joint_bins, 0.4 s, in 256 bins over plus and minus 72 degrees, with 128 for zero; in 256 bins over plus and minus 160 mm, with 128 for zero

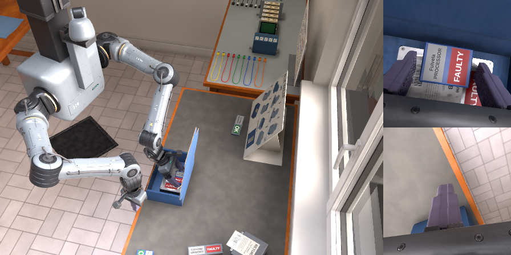R joints 103 41 -121 102 -66 5 60, 482 -248 871, 0 0 -100, -100 1 0, 0. L joints 89 -2 -123 85 -65 -30 14, 539 15 798, 53 14 -84, 26 -97 0, 84. Torso joints 382. Base. Camera 1083 -882 2310, -31 59 -74, 88 47 0

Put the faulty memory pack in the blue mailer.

123 140 131 120 139 125 140 109 144 137 137 148 114 140 147 119 128 128 128 128
